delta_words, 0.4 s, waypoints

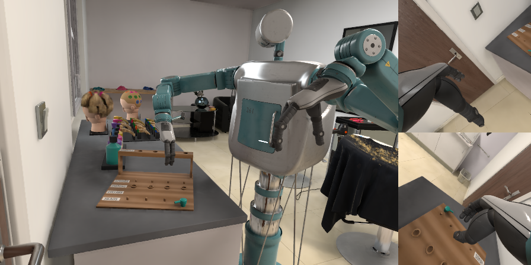R -95 331 906, 1 100 0, 23 0 -97, 34, tips 15 22 125, 24 71 126, 7 72 125. L 219 138 530, 0 100 0, 93 0 36, 96, tips 15 12 123, 21 -106 124, 4 -106 125. Base. Camera 476, 1 24 97, 100 -6 0

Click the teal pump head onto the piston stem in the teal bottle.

R right 61 down 61 near 78 ccw 29 close 1t500500500i500500500m500500500 L right 0 B500500500
